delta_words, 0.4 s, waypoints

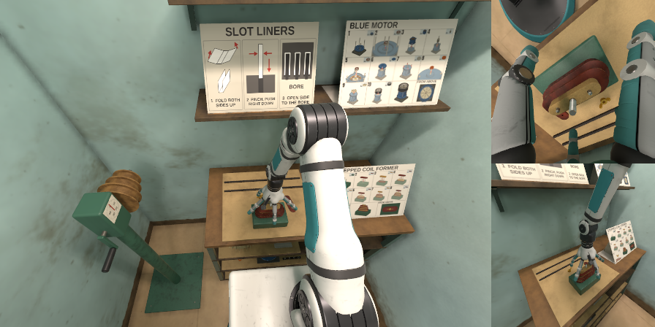R 127 868 502, 1 100 -4, -9 4 100, 158, tips 0 -91 147, 112 -37 130, 53 72 147, -52 73 147, -112 -37 130. Base. Camera 1805, 0 74 67, 100 0 0

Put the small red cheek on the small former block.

R right 15 up 46 away 11 cw 3 close 25t500518500i501499499m491488500r509488500l500500500 B500500500
